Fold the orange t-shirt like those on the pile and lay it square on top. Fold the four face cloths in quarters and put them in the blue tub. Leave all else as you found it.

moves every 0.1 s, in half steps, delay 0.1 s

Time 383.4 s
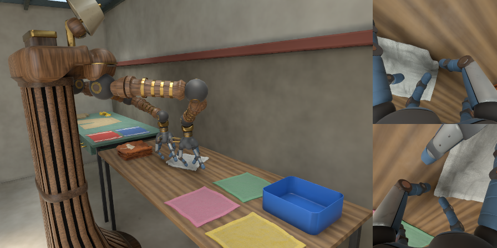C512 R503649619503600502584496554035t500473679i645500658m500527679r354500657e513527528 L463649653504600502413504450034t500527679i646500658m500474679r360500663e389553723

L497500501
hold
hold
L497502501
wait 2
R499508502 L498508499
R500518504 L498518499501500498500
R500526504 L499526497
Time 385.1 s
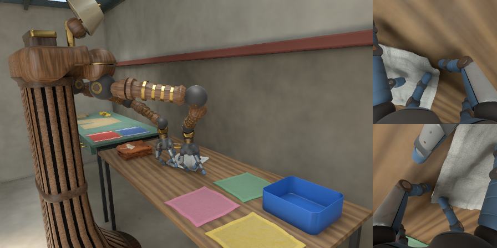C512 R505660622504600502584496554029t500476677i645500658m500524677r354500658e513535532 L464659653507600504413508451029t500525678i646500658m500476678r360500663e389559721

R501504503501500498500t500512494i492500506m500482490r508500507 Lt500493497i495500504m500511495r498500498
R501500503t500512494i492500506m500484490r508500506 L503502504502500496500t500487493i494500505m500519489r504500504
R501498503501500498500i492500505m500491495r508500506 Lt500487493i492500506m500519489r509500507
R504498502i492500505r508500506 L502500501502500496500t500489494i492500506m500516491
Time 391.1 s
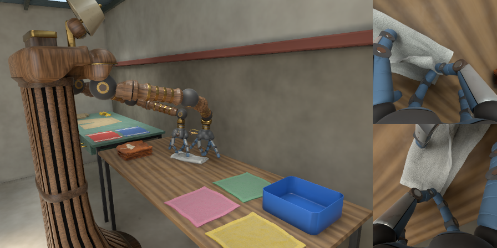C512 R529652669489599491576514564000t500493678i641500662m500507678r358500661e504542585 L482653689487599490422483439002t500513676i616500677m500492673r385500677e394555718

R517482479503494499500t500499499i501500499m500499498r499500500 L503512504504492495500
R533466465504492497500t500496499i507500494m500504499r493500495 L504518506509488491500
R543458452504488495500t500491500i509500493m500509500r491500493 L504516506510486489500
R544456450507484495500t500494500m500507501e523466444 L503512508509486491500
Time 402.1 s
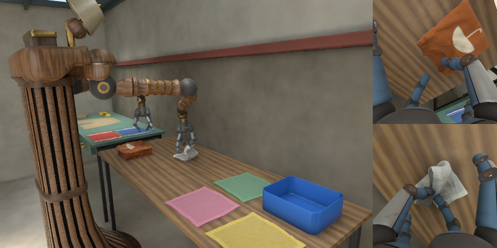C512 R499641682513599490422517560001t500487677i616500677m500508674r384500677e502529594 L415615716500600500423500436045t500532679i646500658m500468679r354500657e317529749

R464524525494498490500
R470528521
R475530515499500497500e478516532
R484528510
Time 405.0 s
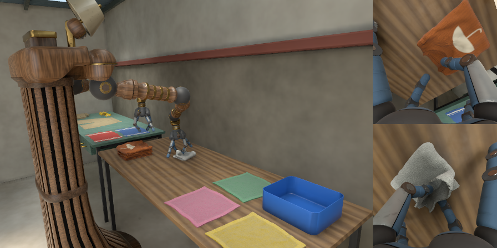C512 R486656691512599490421516560020t500480679i640500663m500520679r359500662e494541606 L415615716500600500423500436045t500532679i646500658m500468679r354500657e317529749

R494500504505500507500t500494501i504500496m500501500
R491502505505500507500t500492500m500504499
R486502506505500507500t500495500i505500496
R479502512504500506500t500495500i505500496m500505500
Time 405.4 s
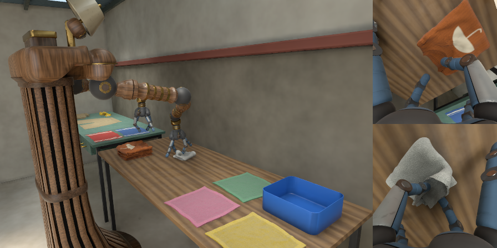C512 R484656693508600494421510560034t500471679i642500661m500525679r354500657e495542604 L415615716500600500424500436045t500532679i646500658m500468679r354500657e317529749

R474502516505500504500t500496499m500505500
R473500518505500504500i501500499e492502512
R473500518505500507500t500498499i501500499m500504500
R477500515505500507500
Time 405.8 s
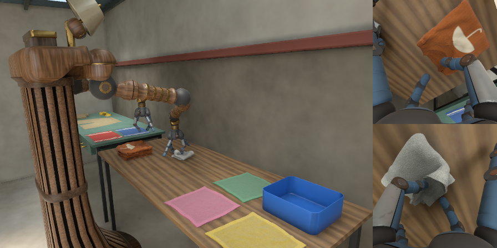C512 R479656696504600497421505560046t500464679i645500658m500530679r354500657e494543605 L415615716500600500423500436045t500532679i646500658m500468679r354500657e317529749

R480498513505500504500t500498500m500504500
R484490510503500504500t500499500
R485480508t500497500m500505500
R488468505
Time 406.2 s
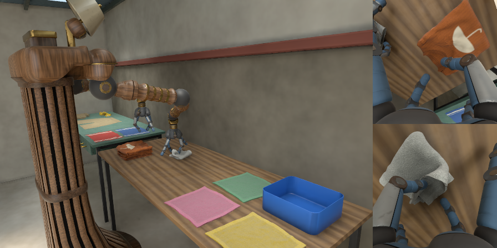C512 R475655700500600499420501561052t500462678i645500659m500533679r354500657e493544606 L415615716500600500423500436045t500532679i646500658m500468679r354500657e317529749

R491462505m500505500
R497464501e504476500
R502468496t500499500m500504500e507478495
R509470491e510482489
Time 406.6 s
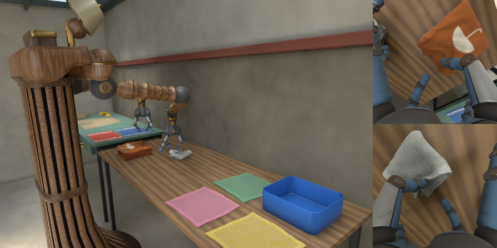C512 R473648701500600500420500561059t500460678i645500659m500538679r354500657e494540606 L415615716500600500423500436045t500532679i646500658m500468679r354500657e317529749

R515472487t500497500m500504500e512482484
R520472481e514478485
R524472478500500500500t500497500m500503500e517482475
R530472475t500497500m500503500e518484471 L499500497
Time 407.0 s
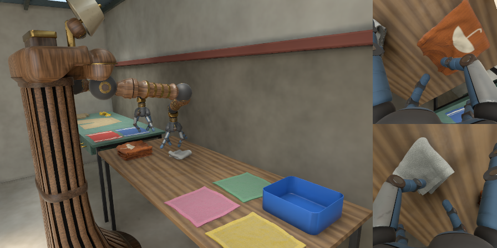C512 R476641699500600500420500561065t500458678i645500659m500542679r354500657e497535603 L415615716500600500423500436045t500532679i646500658m500468679r354500657e317529749

R531476473m500502500
R520488483
R507496495
hold
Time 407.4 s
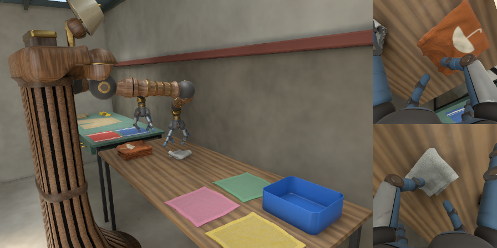C512 R482636695500600500420500561070t500455678i645500659m500545679r354500657e500532598 L415615716500600500424500436045t500532679i646500658m500468679r354500657e317529749

hold
R499500497
Rt500491504i497500503m500509503r505500505
Rt500473506i485500511m500530506r517500513
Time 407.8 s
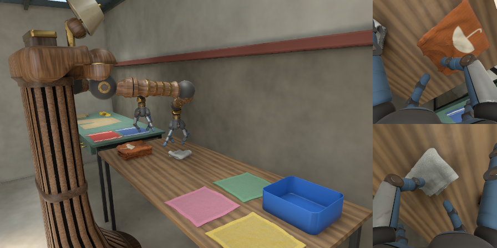C512 R482636695500600500420500561070t500455678i645500659m500545679r354500657e500532598 L415615716500600500424500436045t500532679i646500658m500468679r354500657e317529749

Rt500452504i475500516m500548503r529500518
Rt500446497i475500514m500553498r525500515
Ri482500508m500540494r519500508
Ri488500504m500522495r510500503
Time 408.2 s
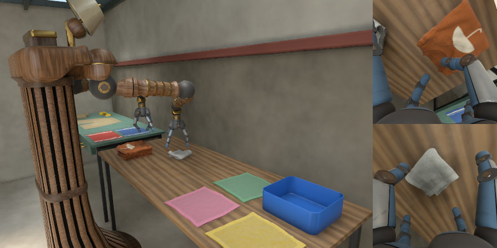C512 R482636695500600500420500561174t500402682i618500676m500596683r382500676e500532598 L415615716500600500423500436045t500532679i646500658m500468679r354500657e317529749

Rt500493498i494500502
hold
Rt500499499
Rt500503500i497500500m500498500r503500500
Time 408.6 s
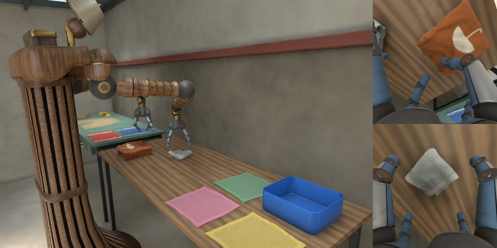C512 R482636695500600500420500561195t500389679i610500679m500609679r390500679e500532598 L415615716500600500423500436045t500532679i646500658m500468679r354500657e317529749

R498500499500502500500t500506501i492500502m500493502r508500502
R498500499500504500500t500502500i498500500m500498500r502500500
R496500500501504498500t500501500i499500500m500499500r502500500
R496500500501504498500t500506501i491500502m500491502r509500502
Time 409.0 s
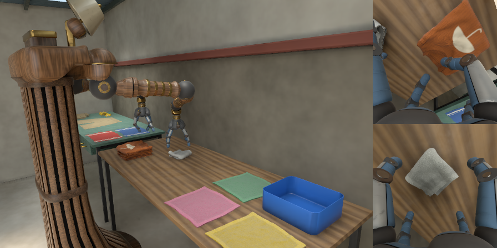C512 R482636695500600500422500562192t500394679i606500680m500605680r395500679e500532598 L415615716500600500424500436045t500532679i646500658m500468679r354500657e317529749

R496500500501506498500t500501499i499500499m500500499r501500499
R496502500498506499500t500503499i497500499m500498499r503500499
R494502499498506499500t500502499i500500498m500500498r501500498
R494500499501508498500t500504500i497500499m500497499r504500499
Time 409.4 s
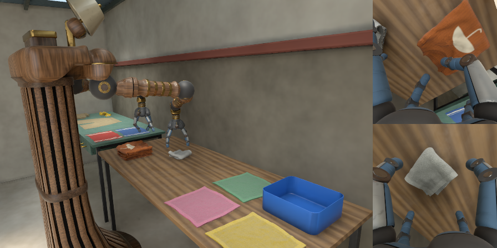C512 R481636695501600499424501565186t500397679i602500679m500603679r399500679e500532599 L415615716500600500423500436045t500532679i646500658m500468679r354500657e317529749

R496500500501508498500t500504500i496500500m500496500r505500500
R495500502499508497500t500504500i495500500m500495500r506500500
R495502502499508497500i495500500m500495500
R495502502501508498500t500505500i495500500m500495500r506500500
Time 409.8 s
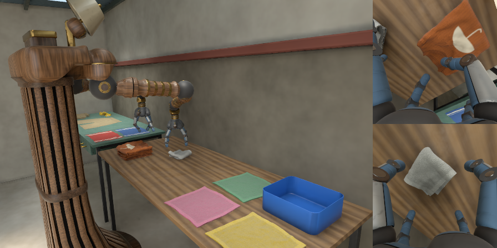C512 R480636696503600499428503570176t500402679i597500679m500598679r405500679e499532600 L415615716500600500423500436045t500532679i646500658m500468679r354500657e317529749

R495502502501510498500t500503500i495500500m500495500
R493500501499510497500t500505500i495500500m500495500r506500500
R493502501499510497500t500502500i495500500m500495500e494494513
R495502502501510498500t500505500i495500500m500495500r505500500
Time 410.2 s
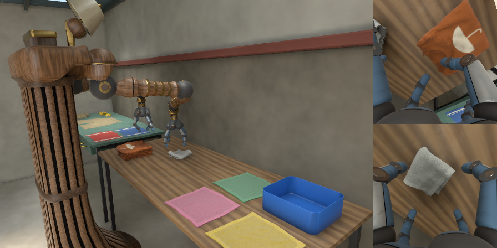C512 R479637697504600498434504575165t500407679i591500679m500592679r411500678e498532602 L415615716500600500423500436045t500532679i646500658m500468679r354500657e317529749

R495500502501510498500t500503500i495500500m500495500
R494502499498510499500t500505500i494500500m500495500r505500500
R494504499498510499500t500503500i495500500m500495500
R495504502499510497500t500506500i494500500m500495500r506500500
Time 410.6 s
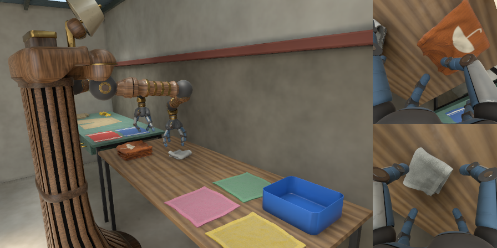C512 R477637697505600497440505580154t500412679i585500679m500586679r415500678e497531603 L415615716500600500424500436045t500532679i646500658m500468679r354500657e317530749

R495502502501510498500t500503500m500495500
R496504500501510498500t500506500i494500500m500495500r506500500
R496504500499512497500t500503500m500495500
R496504500499512497500t500506500i495500500m500495500r506500500
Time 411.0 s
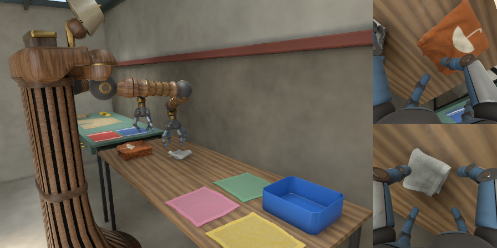C512 R477638698507600497447506584143t500418679i579500679m500580679r421500678e496532605 L415615716500600500423500436045t500532679i646500658m500468679r354500657e317530749

R496504500499510497500t500503500i496500500m500495500
R496504500499510497500t500506500i495500500m500495500r506500500
R496504500499512497500t500503500i495500500m500495500
R496506500501512498500t500505500i495500500m500495500r505500500
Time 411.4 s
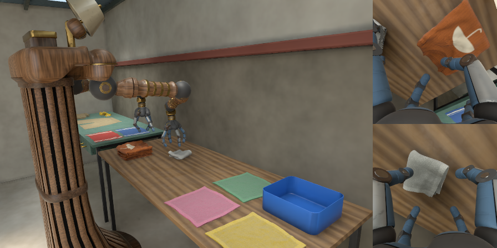C512 R476639698508600495454508589132t500423679i574500679m500575679r427500678e495533607 L415615716500600500424500436045t500532679i646500658m500468679r354500657e317530749

R496506500501510498500t500505500i495500500m500495500e494500508
R496506500499510497500i495500500m500495500r505500500
R497506501499510497500t500505500i495500500m500495500r504500500
R498508499499510497500t500505500i495500500m500495500r505500500
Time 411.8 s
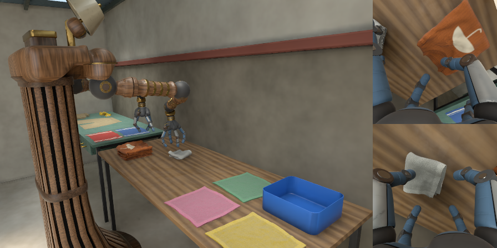C512 R475640699509599494462509592121t500428679i569500679m500569679r432500678e494532608 L415615716500600500423500436045t500532679i646500658m500468679r354500657e317529749

R499506497501510498500t500505500i495500500m500495500r505500500
R497506496501510498500t500505500i495500500m500495500r505500500
R498506499499510497500t500505500i495500500m500495500r505500500
R498506499499510497500t500505500i495500500m500495500r505500500
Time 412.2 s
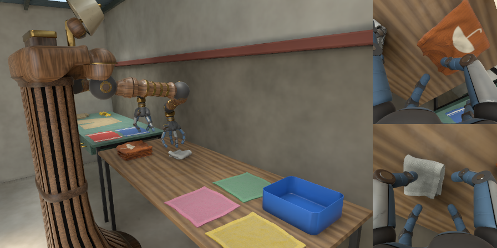C512 R475641699510599493469510595110t500435679i563500679m500564679r437500678e493534609 L415615716500600500423500436045t500532679i646500658m500468679r354500657e317529749

R496506498499508497500t500505500i495500500m500495500r505500500
R498506499499508497500t500505500i495500500m500495500r504500500
R498508499501508498500t500505500i495500500m500495500r504500500
R499508497501508498500t500505500i495500500m500495500r504500500
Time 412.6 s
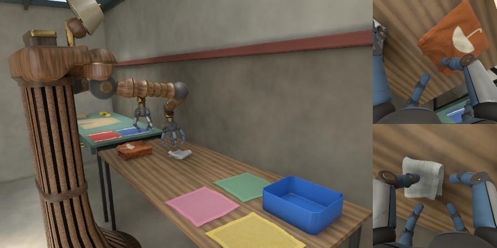C512 R475643699512599492476511596098t500441679i558500679m500558679r442500679e491535611 L415615716500600500423500436045t500532679i646500658m500468679r354500657e317529749

R501506498501508498500t500505500i495500500m500495500r504500500
R501504498501508498500t500505500i495500500m500495500r504500500e496498509
R499506497501506498500t500505500i495500500m500495500r504500500
R499506497500504500500t500505500i495500500m500495500r504500500
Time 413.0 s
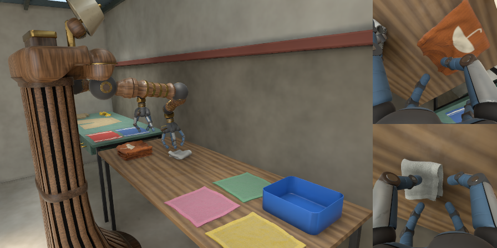C512 R475644699513599491482511598086t500447679i552500679m500552679r446500678e491535612 L415615716500600500423500436045t500532679i646500658m500468679r354500657e317529749

R499512497t500505500i495500500m500495500r504500500
R499516497t500505500i495500500m500495500r504500500
R499516497t500504500m500496500r504500500
R499512497t500503500r504500500
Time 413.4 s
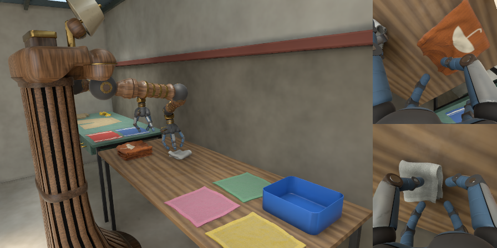C512 R475647699512599491483511598074t500453679i546500679m500547679r451500678e490537612 L415615716500600500423500436045t500532679i646500658m500468679r354500657e317529749

R499508497i497500499m500497499
Rt500507498i490500497m500490497r509500498
Rt500501500i499500500m500499500r500499500
Rt500499500i502500501m500502501r500500501
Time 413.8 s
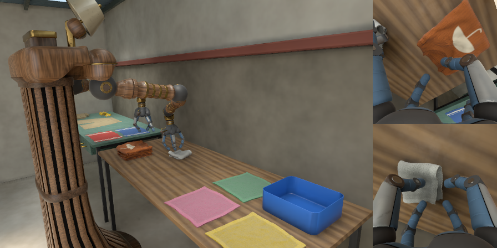C512 R475648699512599491483511598063t500458678i540500677m500541677r457500678e490538612 L415615716500600500423500436045t500532679i646500658m500468679r354500657e317529749

R498502499
R498510499i503500501
R498518499
R499524497
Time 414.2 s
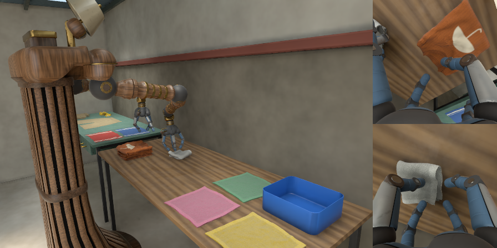C512 R474649699512599491483511598069t500455678i544500679m500544679r455500679e490538613 L415615716500600500423500436045t500532679i646500658m500468679r354500657e317529749

R498528499
R498532499501500498500e488514510
R498532499
R498526499
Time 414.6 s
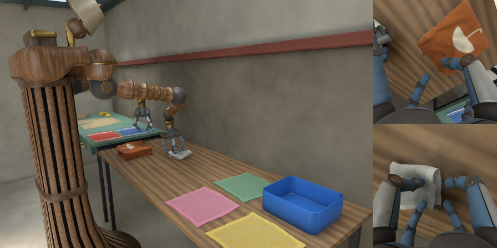C512 R474656699513599491483511598070t500455678i544500679m500544679r455500679e488542614 L415615716500600500423500436045t500532679i646500658m500468679r354500657e317529749

R498520499t500502500i498500500m500498500r503500500
R499512497500500500500t500504499i494500498m500494498r507500498
R500508496498500499500t500512496i482500494m500482494r518500493
R501506494498500499500t500519493i473500489m500473489r529500488
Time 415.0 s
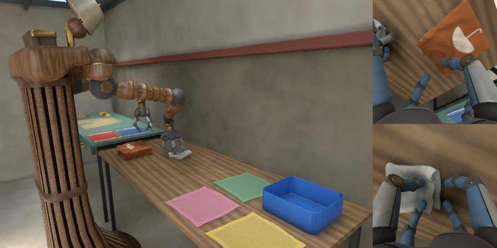C512 R474659700513599491483512598064t500457678i541500678m500541678r457500678e487544615 L415615716500600500423500436045t500532679i646500658m500468679r354500657e317529749

R501504494499500497500t500518493i475500489m500475489r527500488
R503504495t500513495i483500492m500483492r519500492
R502502496498500499500t500510497i491500497m500491497r511500496
R503502495i494500499r509499498
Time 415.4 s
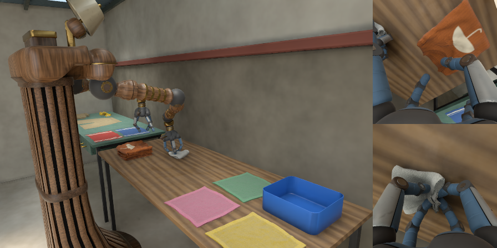C512 R475659699515598489484513598024t500473673i516500668m501517668r481501669e486544615 L415615716500600500423500436045t500532679i646500658m500468679r354500657e317529749

R503502495t500509498i493500499m499494499
R505502494t500509496i492500497m499492497r510499496
R505504494t500510496i491499496m499491496r511499495
R505504494t500510496i490499496m499490496r512499495
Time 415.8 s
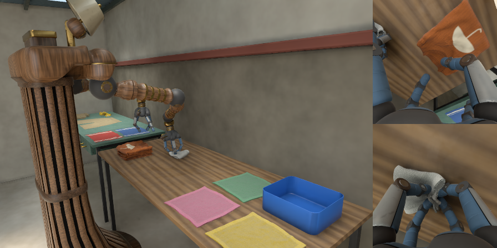C512 R475659699515598489484514598021t500475674i516501670m501516670r483501671e486544615 L415615716500600500424500436045t500532679i646500658m500468679r354500657e317529749

R505504494i490500495
R505504494t500511496i489500495m499489495r512499494
R505506494t500511495i488500494m499488494r513499493
R505506494t500512495r514498493
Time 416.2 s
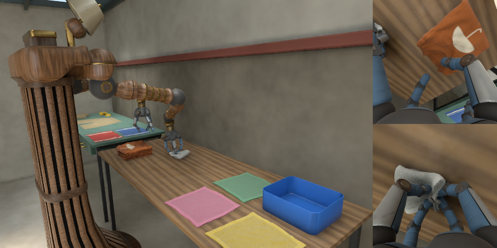C512 R476659698515598489484514598020t500477675i515501671m501516671r483502672e487544615 L415615716500600500424500436045t500532679i646500658m500468679r354500657e317529749

R505506494t500512494i487499493m499487493
R505506494r515498492
R506508492t500512494m499486493
R506508492
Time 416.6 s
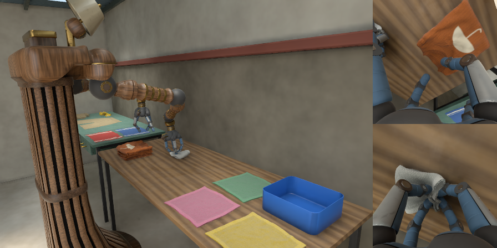C512 R477659698515598489484514598019t500477675i515500672m501516672r484502672e487544614 L415615716500600500424500436045t500532679i646500658m500468679r354500657e317529749

R506508492i486500492
R506508492t500513493m499486492r515498491
hold
R504508493
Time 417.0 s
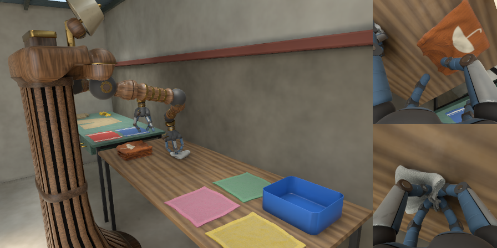C512 R478659697515598489484514598018t500478675i515500672m501516672r484501673e487544614 L415615716500600500424500436045t500532679i646500658m500468679r354500657e317529749

hold
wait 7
R506498492
R509486491e508486493
R511474492m499485492r516499491e511478492
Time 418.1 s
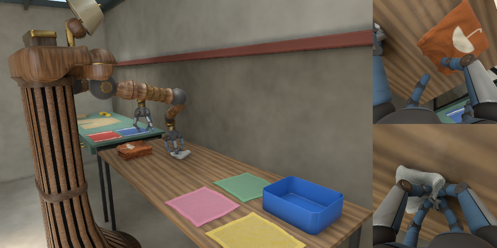C512 R478658697515598489484514598018t500478675i515500672m501516672r484501673e488544613 L415615716500600500423500436045t500532679i646500658m500468679r354500657e317529749

R511464492i485500492e513474491
R510458489
R511454487i485500491r517499490
R514452485505500504500t500513494m499485491
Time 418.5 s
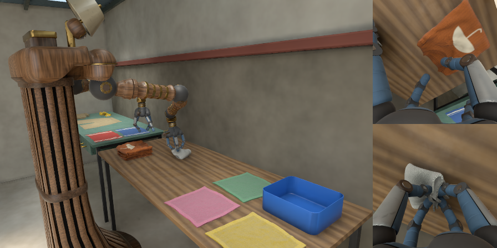C512 R481650695515598489484513598017t500479675i515500673m501515673r483501673e491538611 L415615716500600500423500436045t500532679i646500658m500468679r354500657e317530749

R520452483506500510500
R523450480509500513500i485500490e534474452
R523450476509500513500t500513493i484500491m499484491r518499490
R524448474511500514500
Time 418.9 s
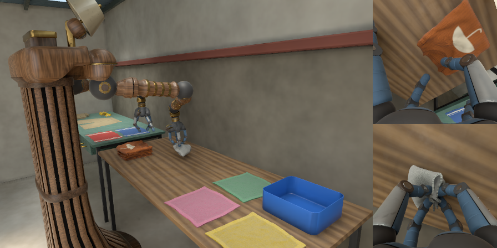C512 R485639692508599494483507598016t500480676i515500673m501515673r484501674e498532602 L415615716500600500423500436045t500532679i646500658m500468679r354500657e317529749

R522450473509500513500i484500490
R522454473506500510500t500513493i483500490m499483490r519499489
R518458471i483500489e517476466
R517460470e513472473
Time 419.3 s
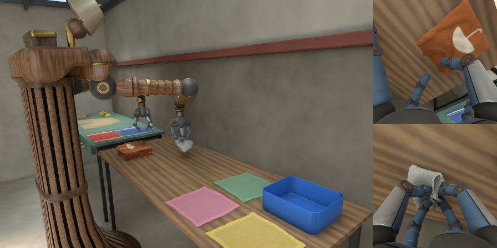C512 R489628686500600500482500598016t500480676i515500674m501515674r484501674e505528589 L415615716500600500424500436045t500532679i646500658m500468679r354500657e317529749

R512462470t500514492m499482489e512476470
R510466469i482500489e510482474
R511470472e509478478
R507476477
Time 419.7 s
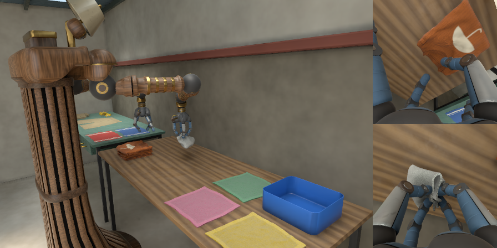C512 R492620680500600500482500598016t500480676i515500674m501515674r484501674e508522582 L415615716500600500424500436045t500532679i646500658m500468679r354500657e317530749

R505480480
R502490487
hold
hold
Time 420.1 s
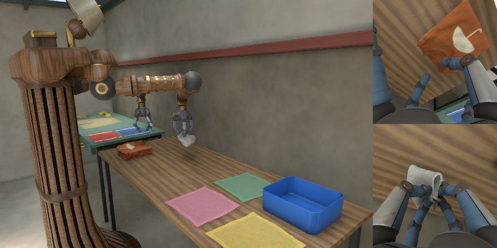C512 R493617677500600500482500598016t500480676i514500674m501515674r484501674e509519578 L415615716500600500423500436045t500532679i646500658m500468679r354500657e317530749

hold
hold
hold
hold
R508498488
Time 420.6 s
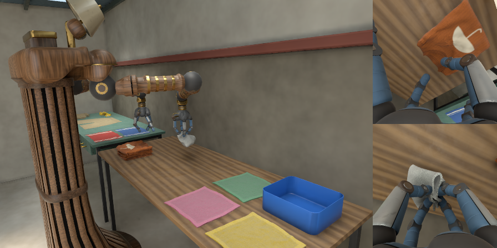C512 R493617677500600500482500598016t500480676i514500674m501515674r484501674e509519578 L415615716500600500424500436045t500532679i646500658m500468679r354500657e317530749

R516494477
R524490465
R527490458
R532488453e509486458
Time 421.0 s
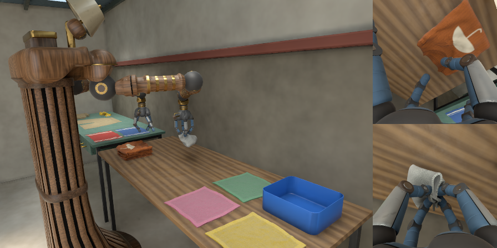C512 R497616673500600500482500598016t500480676i514500674m501515674r484501674e511519573 L415615716500600500423500436045t500532679i646500658m500468679r354500657e317530749

R535488450e508482455
R537486447
R538488445499500502500
R539486443
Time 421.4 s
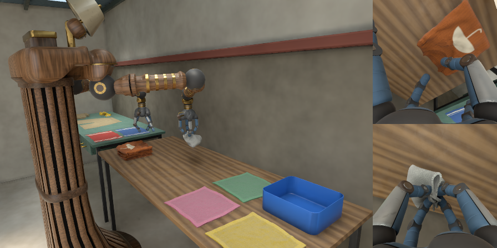C512 R504613663500600500482500598016t500480676i514500674m501515674r484501674e513516562 L415615716500600500423500436045t500532679i646500658m500468679r354500657e317530749

R539486443e504486451
R537486447
R536486449
R533490451
